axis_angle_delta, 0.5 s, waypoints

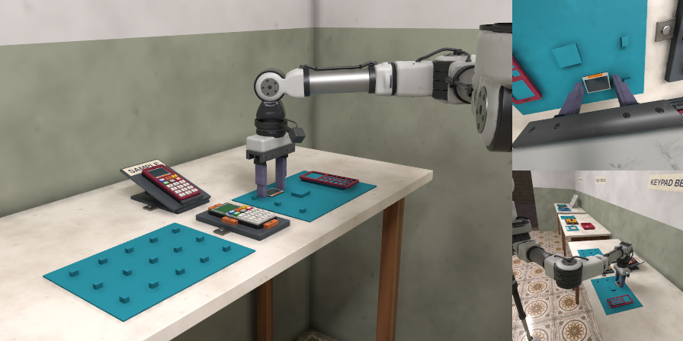R 755 -128 16, 0 0 -100, 1 100 0, 53. Base. Camera 75 740 386, 61 -74 -29, -77 -64 -1

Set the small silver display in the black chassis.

position: 0.0 0.0 0.0; rotation: -0.10 0.32 0.94 0.4; gripper: 4.1
base: 0.0 0.0 0.0
